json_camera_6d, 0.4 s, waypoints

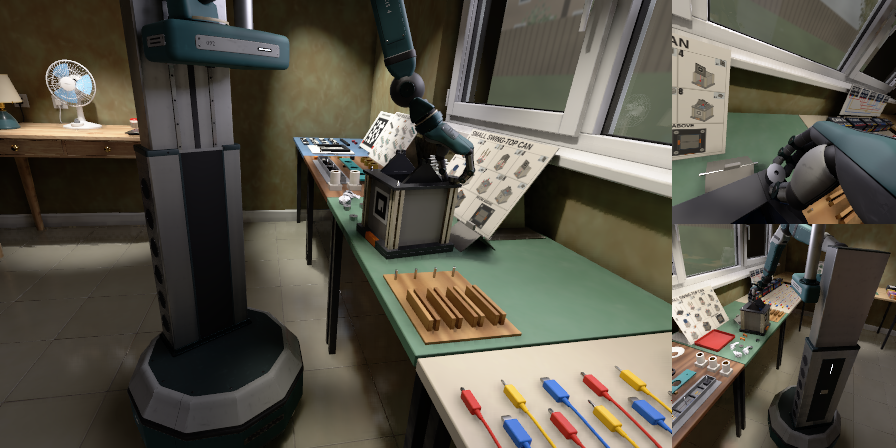R 285 -114 858, 12 79 59, 83 25 -50, 16, tips 11 30 124, 24 63 125, 6 58 123. Base. Camera 1095, 5 -93 -36
{"arm": {"position": [0.285, -0.114, 0.858], "rotation": [0.547, -0.554, 0.628, 0.828, 0.248, -0.503], "gripper": 0.016, "thumb": [0.011, 0.030, 0.124], "index": [0.024, 0.063, 0.125], "middle": [0.006, 0.058, 0.123]}, "base": [0.000, 0.000, 0.000]}

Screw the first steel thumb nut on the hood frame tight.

{"arm": {"position": [0.289, -0.113, 0.859], "rotation": [0.548, -0.557, 0.624, 0.827, 0.245, -0.507], "gripper": 0.002, "thumb": [0.012, 0.031, 0.123], "index": [0.023, 0.062, 0.125], "middle": [0.006, 0.059, 0.123]}, "base": [0.000, 0.000, 0.000]}
